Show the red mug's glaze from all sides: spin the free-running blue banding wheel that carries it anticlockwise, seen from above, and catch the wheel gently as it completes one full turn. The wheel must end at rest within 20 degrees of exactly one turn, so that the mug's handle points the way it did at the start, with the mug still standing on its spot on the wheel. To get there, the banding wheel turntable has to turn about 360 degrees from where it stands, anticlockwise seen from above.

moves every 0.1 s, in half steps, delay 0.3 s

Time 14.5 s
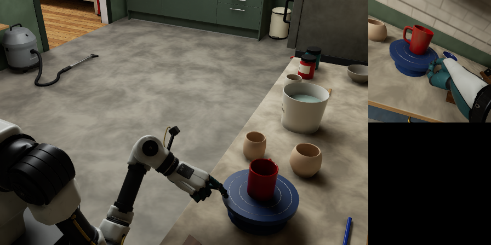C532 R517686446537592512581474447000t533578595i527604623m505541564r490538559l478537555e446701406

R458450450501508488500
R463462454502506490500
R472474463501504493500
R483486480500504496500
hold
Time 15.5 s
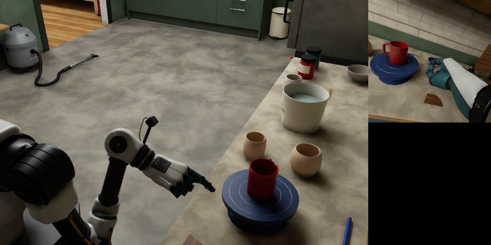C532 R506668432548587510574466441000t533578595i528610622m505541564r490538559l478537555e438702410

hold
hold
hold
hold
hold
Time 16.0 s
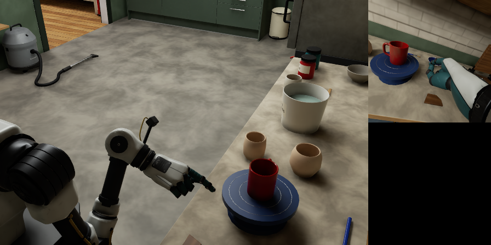C532 R506668432548587510574466441000t533578595i528610622m505541564r490538559l478537555e438702410

hold
hold
hold
hold
hold
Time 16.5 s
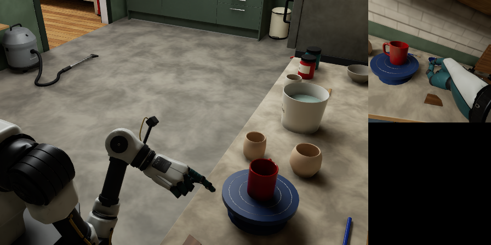C532 R506668432548587510574466441000t533578595i528610622m505541564r490538559l478537555e438702410

done
